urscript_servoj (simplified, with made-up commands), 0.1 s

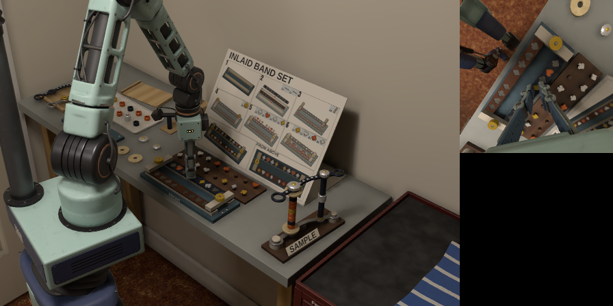R joints -36 25 -12 128 11 28 41, 368 161 47, 0 0 -100, 42 91 0, 16. Torso joints 395. Base. Camera -340 -1125 1093, 45 69 -56, 84 -54 0
servoj([-0.6317, 0.4445, -0.2108, 2.2283, 0.1903, 0.4847, 0.7072])
rq_move(225)
set_torso([0.395])
set_base([0.000, 0.000, 0.0000])

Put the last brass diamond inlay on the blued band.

servoj([-0.6356, 0.4357, -0.2148, 2.2284, 0.1862, 0.4937, 0.7113])
